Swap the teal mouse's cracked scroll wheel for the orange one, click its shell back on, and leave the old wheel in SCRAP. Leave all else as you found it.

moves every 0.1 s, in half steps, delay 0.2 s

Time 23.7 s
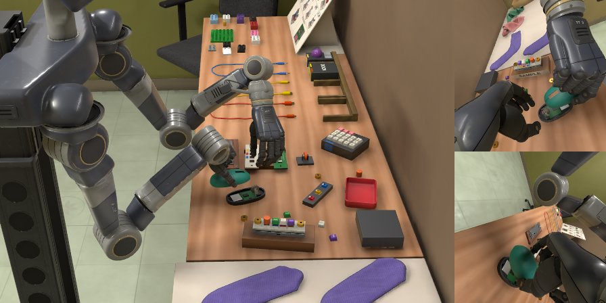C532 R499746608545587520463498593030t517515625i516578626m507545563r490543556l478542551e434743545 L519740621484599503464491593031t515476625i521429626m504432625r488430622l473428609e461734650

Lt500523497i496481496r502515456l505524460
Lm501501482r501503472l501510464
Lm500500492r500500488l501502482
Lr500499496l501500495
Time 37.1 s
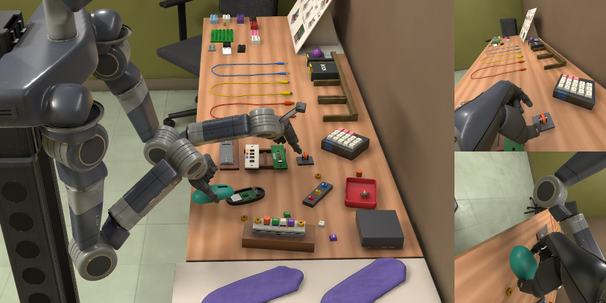C532 R488747591549586515465504593031t516515624i515578625m507545563r490543556l478542551e422746531 L549752656552584514511510401022t514478624i515428625m507456574r490459566l479461559e453740636

L508516502
L512524502500498498500
L515526505
L515524505500500498500
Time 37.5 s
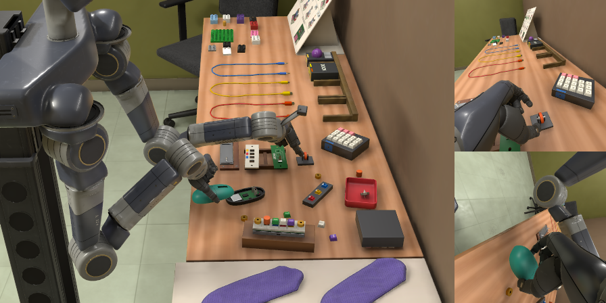C532 R488747591549586515465504593031t516515624i515578625m507545563r490543556l478542551e422746531 L550755656552584515511510401022t514478624i515428625m507456574r490459566l479461559e453740636

L513520505
L510514502t501497500i500503500
L504508501t500489500i500511500
L500504500i500511500
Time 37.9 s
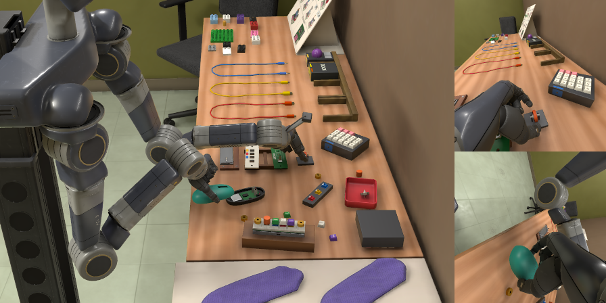C532 R488747591549586515465504593031t516515624i515578625m507545563r490543556l478542551e422746531 L554760657553584515512511401022t514478624i515428625m507456574r490459566l479461559e455739636

Lt500490500i500510500
Lt501498499i501503499r500500499
Lt501494498i501507497m500500497r500500497l500499498
Lt501491497i502510496l501500497
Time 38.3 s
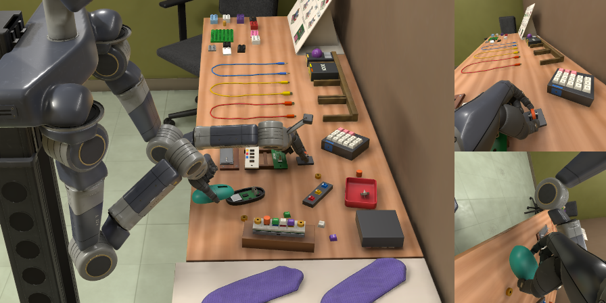C532 R488747591549586515465504593031t516515624i515578625m507545563r490543556l478542551e422746531 L554761658553583515512510401010t515471625i515436626m507456574r490459566l479461559e455739636

L500494500t501490497i501509497m500500497r500500497
L498488500t501489497i501509498m500500497r500500497l501500498
L496476497m500500497l500500498
L495468495500504500500m500500497r500500497l500500498
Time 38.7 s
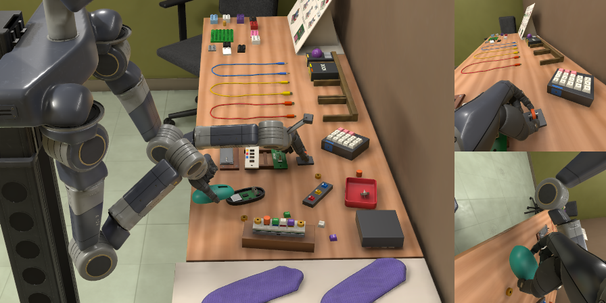C532 R488747591549586515465504593031t516515624i515578625m507545563r490543556l478542551e422746531 L555761658553583515512510401009t515471624i516437625m507456571r490459563l479461557e455739637

L486458487500512500500i502510497m500500497r500500497l500500498
L474454476502522500500
L461454461502534498500m500500497r500499497l500499498
L449462451500544500500
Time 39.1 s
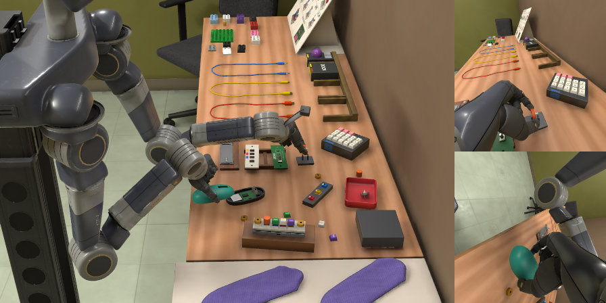C532 R488747591549586515465503593031t516515624i515578625m507545563r490543556l478542551e422746531 L553753655554584512505510401009t515470624i516437625m507456567r491460559l479461554e454739637

L442474443502552500500m500500497l500499498
L441486439502556500500m500499498r499499498
L441494439502556500500
L441498439500556500500
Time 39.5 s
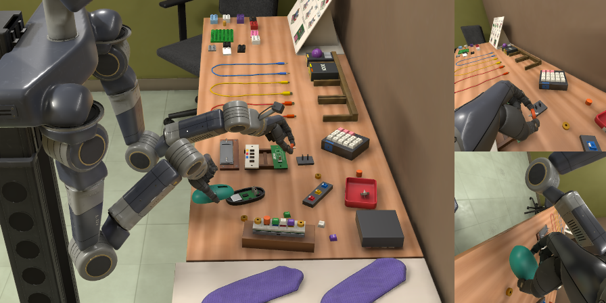C532 R488747591549586515465504593031t516515624i515578625m507545563r490543556l478542551e422746531 L541746643555584493470512405009t515470624i516437625m507456564r491459557l479460552e440744637

L441502439500556500500m500500499r500499499l500499499
L441504439502556498500
L445514441502554498500
L450522447500548500500
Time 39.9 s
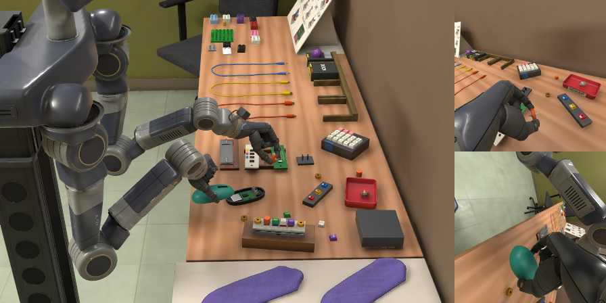C532 R488747591549586515465503593031t516515624i515578625m507545563r490543556l478542551e422746531 L528746629547584472433512426010t515470624i516437625m507455563r490458556l478459551e421746636

L460526457500538500500
L472530470500528500500
L483526482500516500500
L491516492500506500500
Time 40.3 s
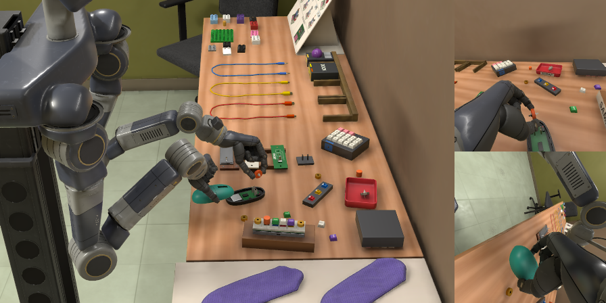C532 R488747591549586515465504593031t516515624i515578625m507545563r490543556l478542551e423746531 L518751618536584459413513452009t515470624i516437625m507455562r490457555l478458551e406744634

L496508499500502500500
hold
hold
hold
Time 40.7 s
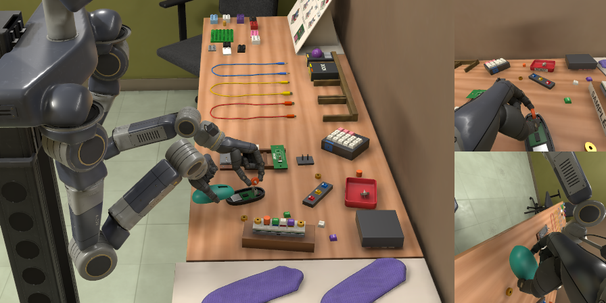C532 R488747591549586515465503593031t516515624i515578625m507545563r490543556l478542551e423746531 L516754616533584457411513457009t515470624i516437625m507455562r490457555l478458551e402743633

L498502500
L498506500
L498510500502502500500
L498514500
L498518500
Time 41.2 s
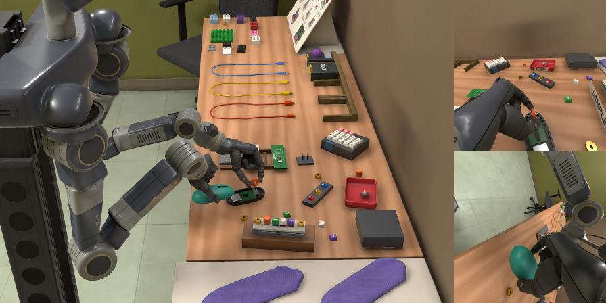C532 R488747591549586515465504593031t516515624i515578625m507545563r490543556l478542551e423746531 L516755616533584457411513457009t515470624i516437625m507455562r490457555l478458551e402743633

L498518500
L498514500
L498510500
L498506500
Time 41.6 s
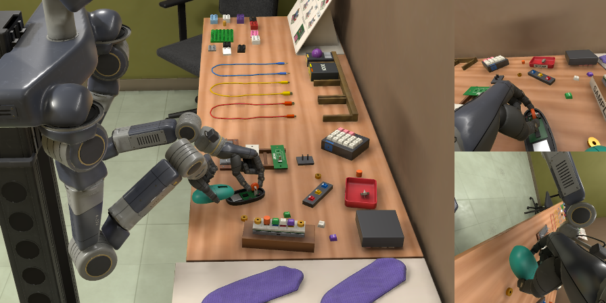C532 R488747591549586515465504593031t516515624i515578625m507545563r490543556l478542551e422746531 L516759616533584457410513458009t515470624i516437625m507455562r490457555l478458551e401742633

Lt501492498i501507498
Lt500497499i500502499
Lt500501500i500499500
Lt500502500i500498500
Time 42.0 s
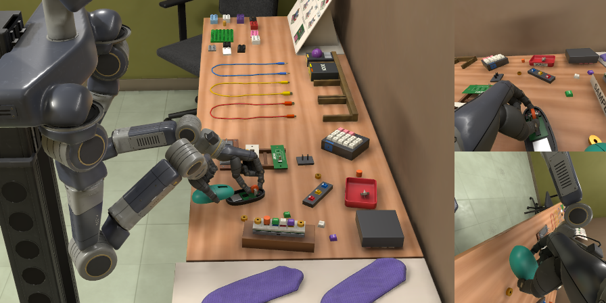C532 R488747591549586515465504593031t516515624i515578625m507545563r490543556l478542551e423746531 L516761616532584457410513458010t515470624i516437625m507455562r490457555l478458551e400742633

Lt500503500i500497500
Lt500504500i500496500
Lt500505500i500495500m500501505r500501504l500501504
Lm500501506l500501503
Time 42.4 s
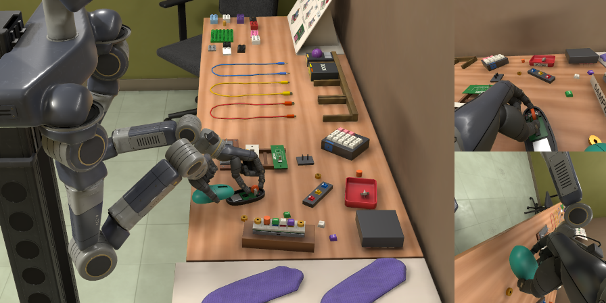C532 R488747591549586515465504593031t516515624i515578625m507545563r490543556l478542551e423746531 L516761616533584457410513458014t515473624i516434625m507455562r490457555l478458551e400742633

Li499497500m499499507r500502507l501502506
Lm499500506r500501504l500501503
Lm500500505r500500502
Lm500500502r500500502l500500502
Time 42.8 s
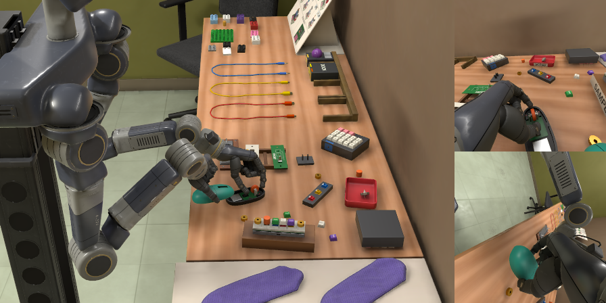C532 R488747591549586515465504593031t516515624i515578625m507545563r490543556l478542551e423746531 L516761616533584457410513458020t515477624i515429625m506455569r490459561l478460555e400742633

Lm500500502
L497496504r500500502
R500498502 L495490505r500500502l501500502
R504496509 L490478508m500500501r500500502
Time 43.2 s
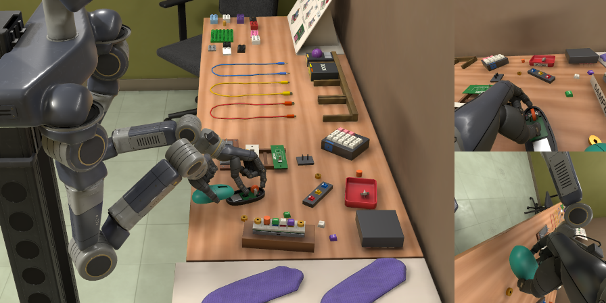C532 R488747591549586515465504593031t516515624i515578625m507545563r490543556l478542551e423746531 L516761616533584457410513458020t515477624i515428625m506456573r490459564l478461558e400742633

R509494516 L487468514m500500501
R519490528 L486454519
R526490540502500500500 L483444525
R531496547 L480444539
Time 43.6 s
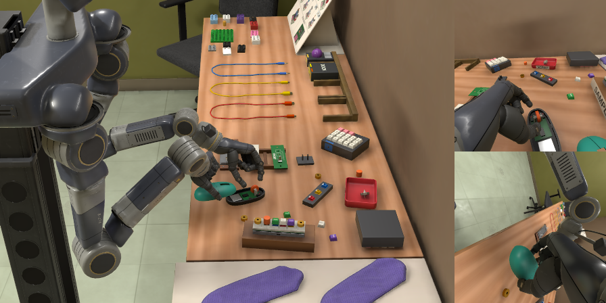C532 R490746594549586515465504594031t516515624i515578625m507545563r490543556l478542551e424746533 L514755619533584457410513458020t515477624i515428625m506456574r490459566l479461559e399742633

R533502550502498500500e526492542 L475452552
R529506545 L471466570
R523508535 L471478582
R515508524 L471488580
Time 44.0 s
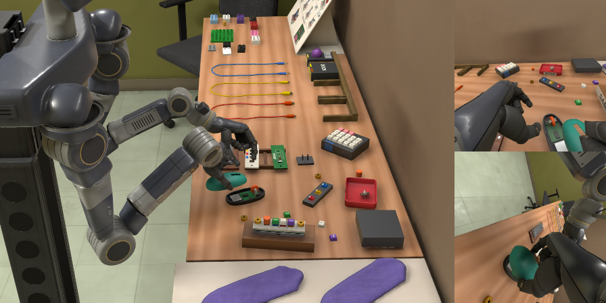C532 R497746605548586517464502593031t516515624i515578625m507545563r490543556l478542551e431744542 L510744629533584457410513458020t515477624i515428625m506456574r490459566l479461559e401742631

R509504514 L475492572
L483496552
L488498530
R498498500 L493498513
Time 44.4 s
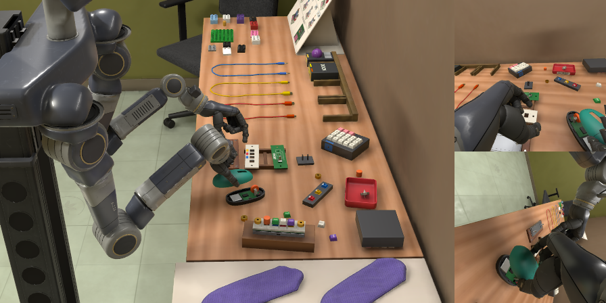C532 R501747609548586517464502593031t516515624i515578625m507545563r490543556l478542551e434743546 L504741646533584457410513458020t515477624i515428625m506456574r490459566l479461559e404743628

L497498504
hold
hold
R498500498
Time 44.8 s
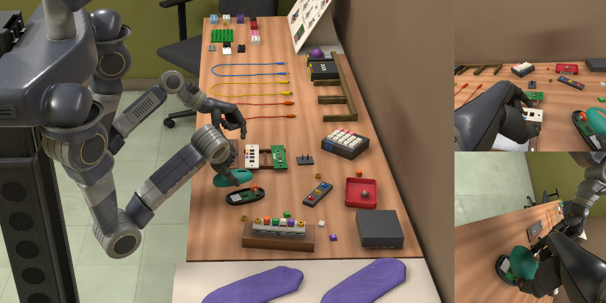C532 R501747610549586517464502593031t516515624i515578625m507545563r490543556l478542551e434743546 L503741649533584457410513458020t515477624i515428625m506456574r490459566l479461559e406743627

hold
hold
L498500498
hold
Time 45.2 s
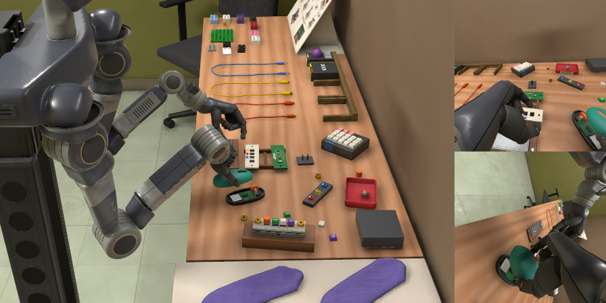C532 R501747610549586517464502593031t516515624i515578625m507545563r490543556l478542551e434743546 L503741649533584457410513458020t515477624i515428625m506456574r490459566l479461559e406743627

hold
hold
hold
hold
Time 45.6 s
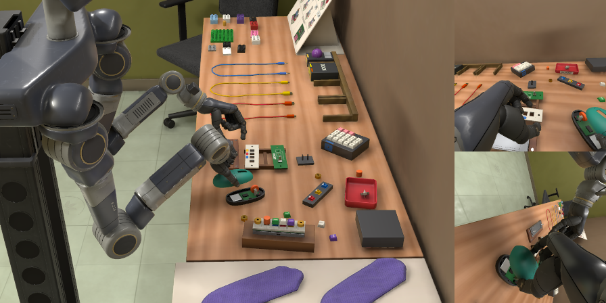C532 R501747609549586517464502593031t516515624i515578625m507545563r490543556l478542551e434743546 L503742649533584457410513458020t515477624i515428625m506456574r490459566l479461559e406743627

hold
hold
R502502500t502526495i503474494
R507508504t502530493i503470492
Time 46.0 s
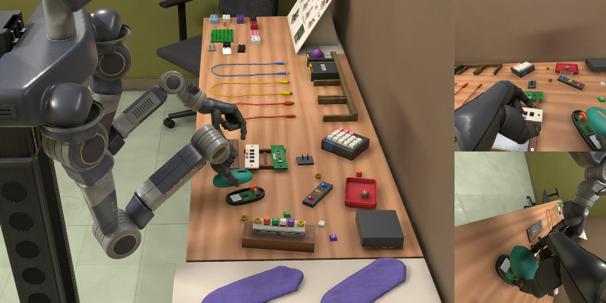C532 R501747609549586517464502593031t516515624i515578625m507545563r490543556l478542551e434743546 L503742649533584457410513458020t515477624i515428625m506456574r490459566l479461559e406743627

R517516508t502532492i503469491
R523522509498500500500
R525528509
R523532509
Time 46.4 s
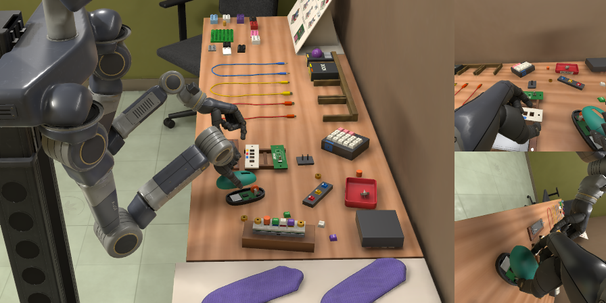C532 R504750611548586517464502593031t516515624i514577625m507545563r490543556l478542551e435743547 L503742649533584457410513458020t515477624i515428625m506456574r490459566l479461559e406743627

R517530506
R509526504
R504522501
R500520498
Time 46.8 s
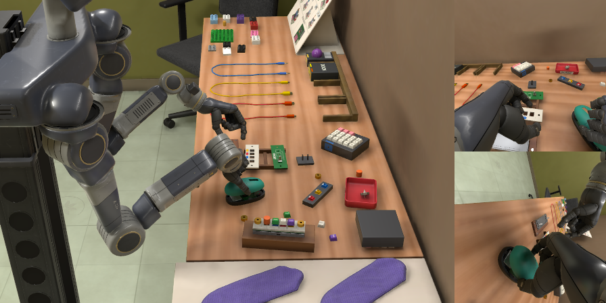C532 R509757613548586516464503593030t516515624i514577625m507545563r490543556l478542551e436742548 L503742649533584457410513458020t515477624i515428625m506456574r490459566l479461559e406743627

R498518498
R498516498498502500500
R500518498498506500500
R501522496500508500500
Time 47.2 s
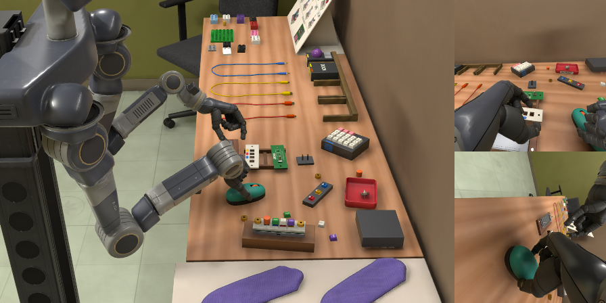C532 R509762613549586516464503593030t515515624i513577625m507545563r490543556l478542551e436743547 L503742649533584457410513458020t515477624i515428625m506456574r490459566l479461559e406743627

R501528494500506500500
R503532495498504502500
R503534495495504503500
R503534495
